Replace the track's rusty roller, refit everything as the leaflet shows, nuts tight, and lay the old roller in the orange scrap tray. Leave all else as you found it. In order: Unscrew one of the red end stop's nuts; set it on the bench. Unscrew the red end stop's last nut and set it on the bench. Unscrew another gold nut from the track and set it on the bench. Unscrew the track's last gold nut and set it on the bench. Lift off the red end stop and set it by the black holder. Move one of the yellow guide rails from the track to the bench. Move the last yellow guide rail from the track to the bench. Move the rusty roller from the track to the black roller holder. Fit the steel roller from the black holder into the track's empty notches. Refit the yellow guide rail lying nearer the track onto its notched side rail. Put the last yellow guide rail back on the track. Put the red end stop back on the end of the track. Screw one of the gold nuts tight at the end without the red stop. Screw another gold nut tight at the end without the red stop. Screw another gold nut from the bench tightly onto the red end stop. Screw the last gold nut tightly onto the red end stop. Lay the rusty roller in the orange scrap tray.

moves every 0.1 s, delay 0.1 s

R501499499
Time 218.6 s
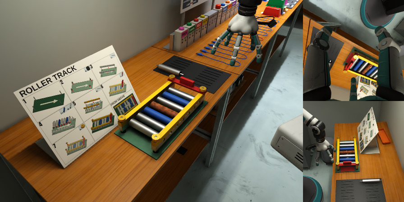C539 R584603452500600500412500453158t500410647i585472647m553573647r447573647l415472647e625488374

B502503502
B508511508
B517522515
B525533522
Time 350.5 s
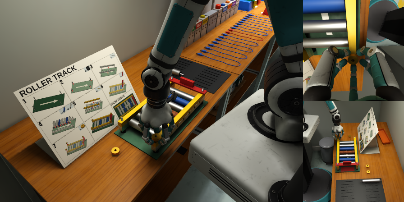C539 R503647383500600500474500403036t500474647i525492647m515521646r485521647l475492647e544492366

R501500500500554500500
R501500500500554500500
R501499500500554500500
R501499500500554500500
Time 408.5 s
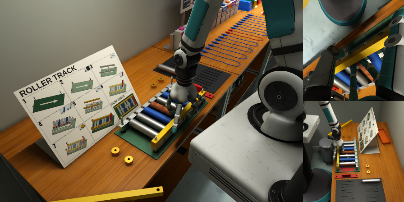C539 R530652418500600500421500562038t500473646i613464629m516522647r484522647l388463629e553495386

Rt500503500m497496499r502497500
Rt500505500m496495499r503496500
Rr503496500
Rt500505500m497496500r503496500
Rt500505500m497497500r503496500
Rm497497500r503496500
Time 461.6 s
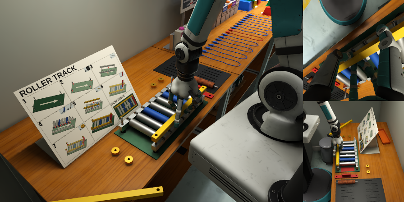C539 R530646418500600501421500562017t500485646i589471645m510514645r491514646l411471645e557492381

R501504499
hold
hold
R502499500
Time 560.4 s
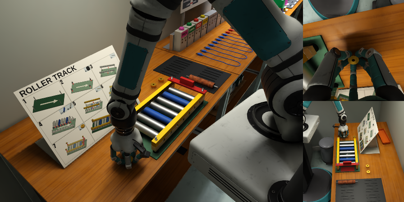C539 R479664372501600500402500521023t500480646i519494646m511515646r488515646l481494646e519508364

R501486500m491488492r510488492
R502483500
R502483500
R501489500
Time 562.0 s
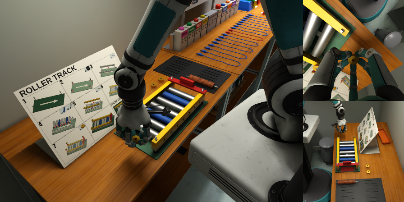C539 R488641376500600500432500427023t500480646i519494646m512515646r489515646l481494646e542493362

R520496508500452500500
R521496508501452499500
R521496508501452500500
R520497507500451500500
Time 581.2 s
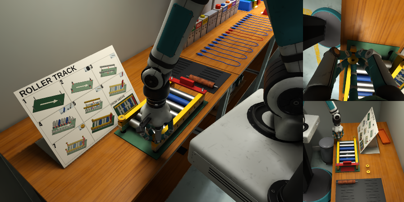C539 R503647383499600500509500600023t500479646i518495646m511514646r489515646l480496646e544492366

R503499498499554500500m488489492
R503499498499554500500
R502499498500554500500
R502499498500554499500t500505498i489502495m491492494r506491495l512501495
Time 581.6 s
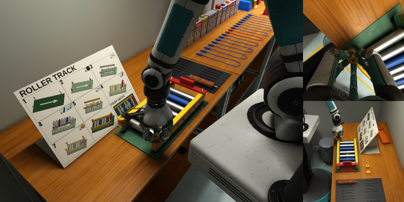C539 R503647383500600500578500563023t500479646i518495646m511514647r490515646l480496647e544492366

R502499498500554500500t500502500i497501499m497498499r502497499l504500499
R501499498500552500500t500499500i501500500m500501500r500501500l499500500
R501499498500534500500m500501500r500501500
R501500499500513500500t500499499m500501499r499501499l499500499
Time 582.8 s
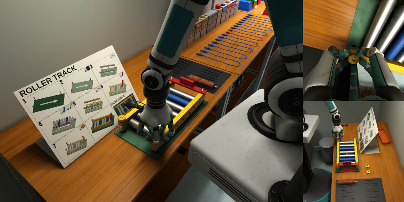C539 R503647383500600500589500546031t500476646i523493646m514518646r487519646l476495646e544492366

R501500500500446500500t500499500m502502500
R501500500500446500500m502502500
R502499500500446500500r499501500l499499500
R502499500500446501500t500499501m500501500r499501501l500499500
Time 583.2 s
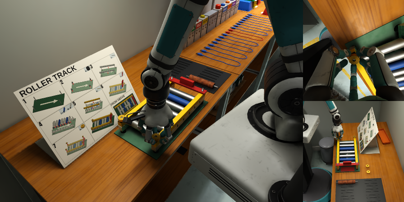C539 R503647383500600500519500598034t500475646i524492646m516520646r486520646l475494646e544493366

R501499500500446500500t500499501l500499500
R501499500500446500500l500499500
R501499500499446500500
R501499500500446500500
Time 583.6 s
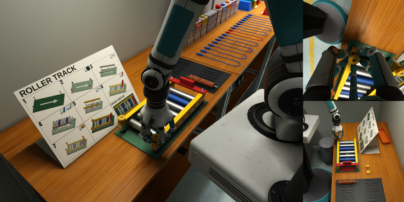C539 R503647383500600500451500587036t500474647i524492646m515521646r485521647l475493646e544492366

R501499500500446500500
R501500500500446500500
R501500500500447500500
R501499500500446500500
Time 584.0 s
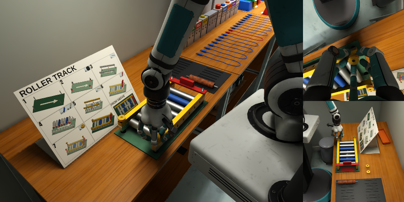C539 R503647383500600500403500526036t500474647i524492646m515521646r485521647l475492646e544493366

R502499500500446500500
R502499500500446500500
R501499500500446500500
R501499500500446500500
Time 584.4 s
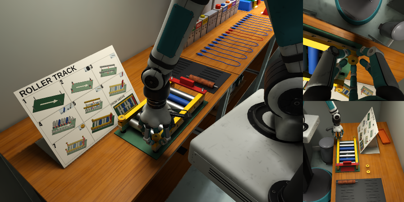C539 R503647383500600500414500449036t500474647i524492646m515521646r485521647l475492646e544492366

R501500500500446500500
R502500500500446500500
R501499500500446500500
R501499500500446500500
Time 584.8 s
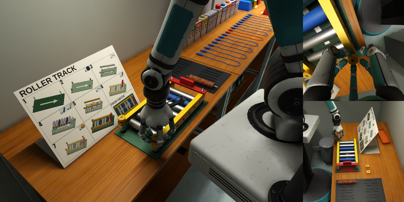C539 R503647383500600500477500403036t500474647i524492646m515521646r485521647l475492646e544493366

R501499500500446501500
R502499500500446501500t500504500i498500500m498498500r502497500l503500500
R502499500500446500500t500505500i496501500m497496500r503496500l505501500
R501499500500454500500t500505500r503496500
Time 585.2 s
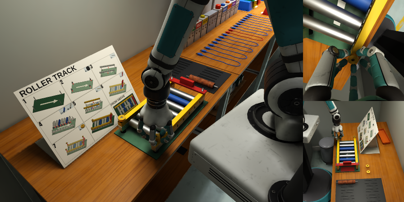C539 R503647383500600500554500416033t500476647i523492646m515520646r486520647l476492646e544492366

R501499500500475500500t500500499i496501501m497496500r503496500l505502500
Rt500499499i499500500m497496500r503496500l505502500
Ri501499500m497496500r503496500l501500500
R501500500500500500500m497496500r500500499l500500499
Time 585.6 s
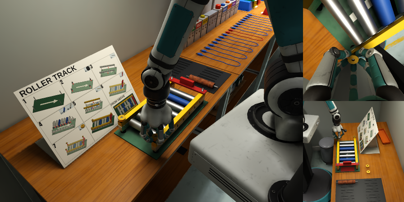C539 R503647383500600500578500437026t500477646i521493647m512516647r488516647l480493647e544492366

R501500500500508500500t500504499i493502497m497496497r503495497l506502497
R501500501500529500500t500508497i487504495m494492494r507491494l512504494
R501500501500546500500m493492493r507490494l513504494
R501499500500553500500t500507497i489504495m492491494r507490494l513503494
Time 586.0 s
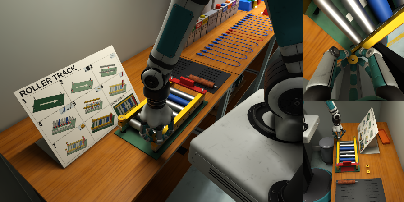C539 R503647383500600500558500418023t500478646i519494646m511514646r489515646l480494647e544493366

R501499500500554500500t500508496i487504494m491490493r508488493l516503493
R502499501500555500500t500509495i486504492m490489492r509487491l517503491
R502499501500554500500
R502499500500554500500
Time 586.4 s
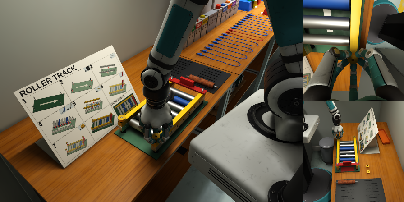C539 R503647382500600500481500402023t500479646i519494646m511514646r489515646l481495647e544493366

R503499500500554500500
R503499500500554500500
R503499500500554500500
R504499500500554499500
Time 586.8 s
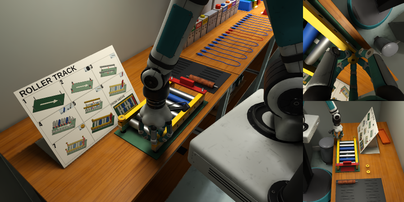C539 R503647383499600500412499453023t500479645i519495646m511514646r489515646l481495647e544493366

R504499500500554499500
R504499499500554500500
R504499499500554500500
R504499499499554500500
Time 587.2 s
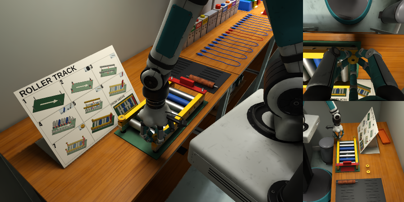C539 R503647383499600501402499521023t500479645i519495646m511515646r489515646l481495647e544493366

R504499499499554500500t500508496m489490492r510487491l517502491
R504499498499555500500
R504499498500554499500
R503499498500554499500
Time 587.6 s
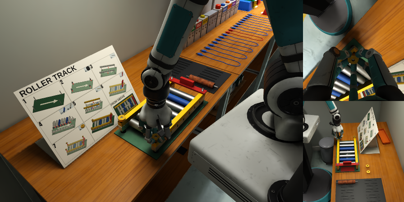C539 R503647383499600500448500585023t500479645i519495646m511515646r489515646l481495646e544493366

R503499498500554500500
R503499498499554500500
R503499498499554500500
R502499498500554500500
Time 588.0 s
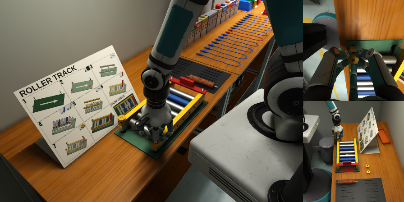C539 R503647383500600500524500597023t500479645i520495646m511515646r490515646l481495646e544493366

R502499498500554500500
R502499498500554500500i485503493m489491493r509487492
R502499498500554500500t500506497i488502494m491493494r508490493l514502493
R501499498500554500500t500502499i495501498m497497498r503496498l505501498
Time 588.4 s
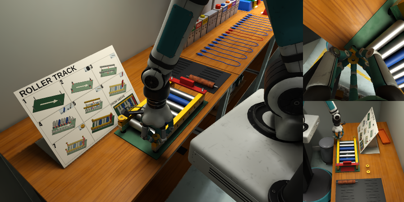C539 R503647383500600500587500550023t500479645i520495646m511515646r490515646l481495646e544493366

R501499499500554500500t500499500i500500499m500501500r500501500l499500500
R501499499500538500500i501500500
R501499499500517501500t500499500m500501500r499500500l499499500
Rr499500500
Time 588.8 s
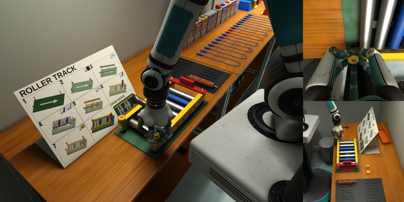C539 R503647383500600500599500489026t500478646i522494646m513516647r489517647l480495647e544493366

R502499500500500500500t500497500i502500500m500502500r498502500l498498500
Ri502500499m500502499l498499500
R501500500500499500500t500498500
R501500500500484500500i501499500m501502500r498502500l497499500
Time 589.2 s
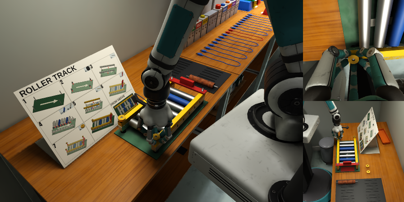C539 R503647383500600500599500488030t500475646i523494646m513518647r488518647l478494647e544493366

R501499500500463500500m502503500r497502500
R501499500500450500500t500500501i501498501l498499500
R502499500500446500500l499499500
R502499500500446500500t500499501r499501500
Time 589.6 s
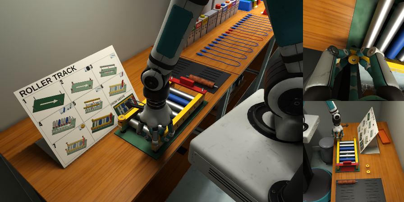C539 R503647383500600500591500542035t500475646i524493646m515521646r485520647l476493647e544493366

R501499500499446500500
R501499500499446500500
R501499500500446500500
R501499500500446500500
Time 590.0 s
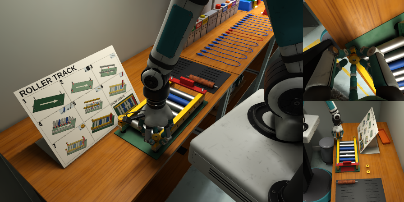C539 R503647383500600500533500594036t500474647i524492647m515521646r485521647l476492647e544493366

R501500500500446500500
R502500500500446500500
R502499500500446500500
R501499500500446500500
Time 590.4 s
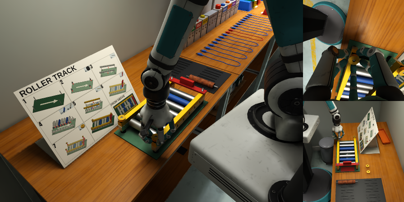C539 R503647383500600500455500589036t500474647i524492647m515521646r485521647l476492647e544493366

R501499500499446500500
R501499500499446500500
R501499501500446500500
R501500500500446500500
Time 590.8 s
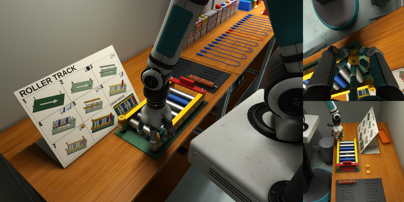C539 R503647383500600500402500521036t500474647i524492647m515521646r485521647l476492647e544493366

R501500500500446500500
R501499500500446501500
R502499500500446501500
R502499500500446500500
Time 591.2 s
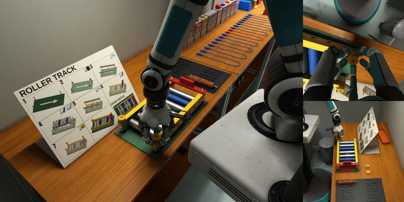C539 R503647383500600500412500453036t500474647i524492647m515521646r485521647l476492647e544493366

R501499500500446500500
R501499500500446500500
R501499500500446500500
R501499500500446500500
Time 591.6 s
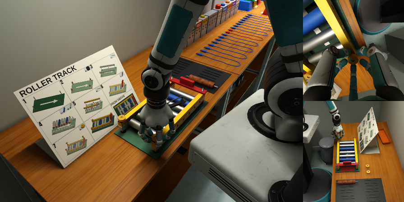C539 R503647383500600500473500404036t500474647i524492647m515521646r485521647l476492647e544493366

R501500500500446500500
R502500500500446500500t500503500i497501500m499498500r502498500l503501500
R502499500500446501500t500505500i495501500m498496500r503496500l505501500
R501499500500451501500t500505500
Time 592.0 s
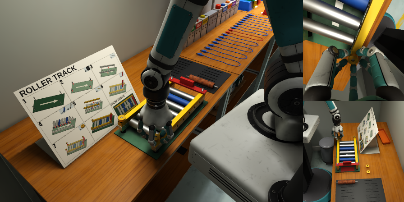C539 R503647383501600500550500414034t500475647i523492647m515520646r485520647l477493647e544493366

R501499500500470500500t500505500i495502500m497496500r503496500l505501500
Rt500500499i499500500m497496500r503496500l505502500
Rt500500499m497496500r503496500l501501499
Rm497496500r500500499
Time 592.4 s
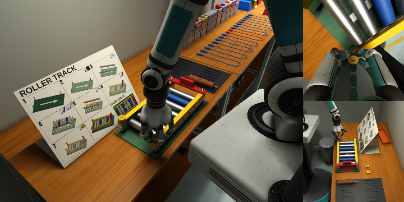C539 R503647383500600500578500437026t500478647i521494648m512516647r488517647l480493648e544493366

Rt500505498i493502497m498497498r503496497l506502497
Rt500510497i487504494m495493495r506492495l512504495
R501499500500514501500t500513494i483506491m492490492r509488492l516505492
R501499500500535500500m491489492r509488492l516504492
R502499500500550500500r508487492l516503492
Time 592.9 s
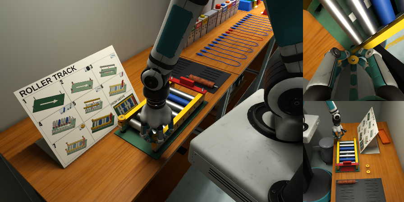C539 R503647383500600500567500426023t500479647i520494647m511515646r489516646l481495647e544493366

R502499500500554500500i483505491m490488492r509486492l517503491
R502499500500554500500t500514493i480506488m489486489r511484489l520503489
R502499500500554500500t500515492i478507487m488484488r513482488l522504487
R502499500500554500500
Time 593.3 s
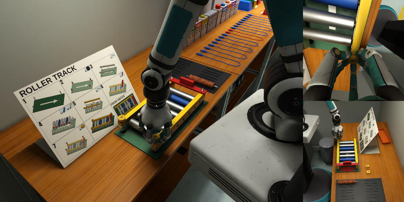C539 R503647383500600500495500400023t500480646i519494647m511515646r488516646l481495647e544493366

R502499500500555500500
R502499500500555500500l523503487
R503498500500554500500
R503498500500554500500
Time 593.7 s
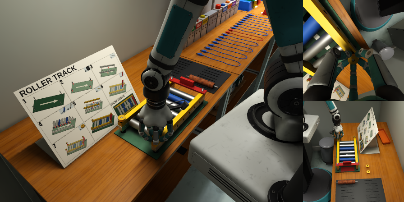C539 R503647383500600500424500434023t500480646i519494647m511515646r488516646l481495647e544493366

R503499499499554500500
R503498499499554500500
R503498499500555499500
R503499499500554499500
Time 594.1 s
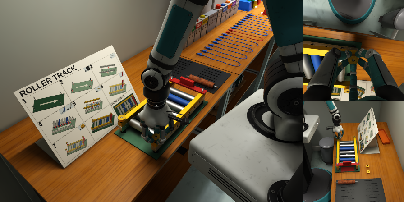C539 R503647383499600500400499509023t500480646i519495647m511515646r488516647l481495647e544493366

R503498499500554500500
R503498499500554500500m488484488r513482487l523502487
R503498499499554500500
R503498499499555500500
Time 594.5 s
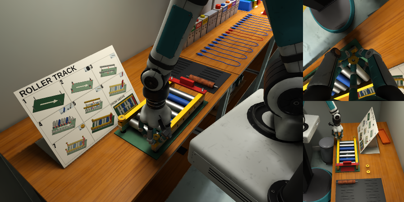C539 R503648383500600500437500578023t500480646i519495647m511515646r488516647l481495646e544493366

R503498498500555500500
R503498498500554500500
R503498498500554500500m486484487l523500487
R502498498500555500500
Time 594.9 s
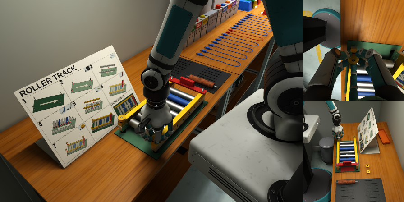C539 R503648383500600500512500599023t500480646i520494647m512514646r490516646l482496646e544493366

R502498498500543500500m484486488r510481488l522498488
R502498499500521500500
Ri479509486m481487487r507481488l522495488
R501498499
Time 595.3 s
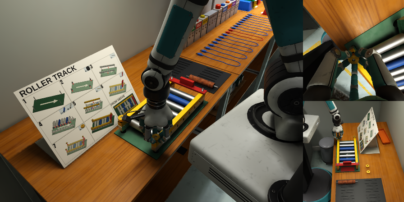C539 R503648383500600500557500582022t500480646i519492647m514513646r492516646l482497646e544493366

Ri479511486m480488487l523494488
R501498499500513500500
R501498499500534500500i479511487r506480488l523493488
R501498499500538500500
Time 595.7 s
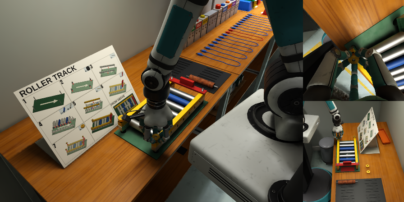C539 R503648383500600500567500574022t500480646i520493647m514513646r492516646l482497646e544493366

R501498499500523500500i479512487m479489487r505480489l523491488
hold
Ri480514487m477490487
hold
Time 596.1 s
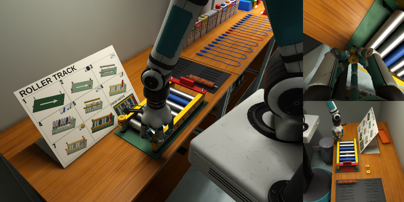C539 R503648383500600500585500553022t500480646i519492647m515512646r492516646l482497646e544493366

Rt500508496i488507493m487493493r504490495l514496494
Rt500501500i499500500m499499500r500499500l501500500
Rt500499500i500499500m500501500r500501500l499500500
Ri500499500m500501500r499500500
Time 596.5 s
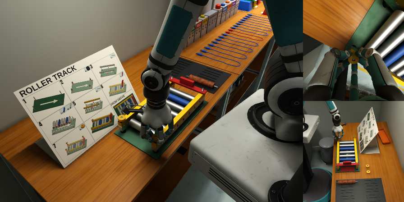C539 R503647383500600500585500552025t500479647i521492647m516513647r492517646l481498647e544493366

Rt500499499i500500499m499501499r499500499l499498499
Ri501500499m499501499r499500499
Rt500495500i504499499m501504499r497503499l496497500
Rt500493500i507498499m502509500r493507500l491494500
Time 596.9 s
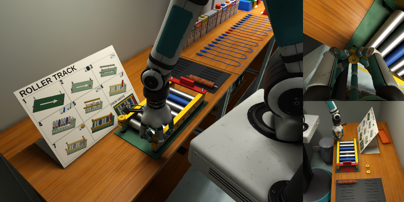C539 R503647383501600500586500552029t500477646i522491647m517515646r490518646l479496646e544493366

Ri506499500m501510500r493506500l493495500
Rt500497500m500507500r495503501
Ri501501501m500503501r497501501l499499501
Rm500500501
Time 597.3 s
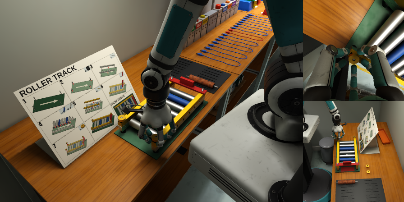C539 R503647383500600500586500552043t500471646i528491647m518524647r483524647l472492647e544493366

Ri500501500
hold
Rm499500500
hold
R501496500500499501500
R501491500500496501500
R502484505500491500500
R502478517500484500500
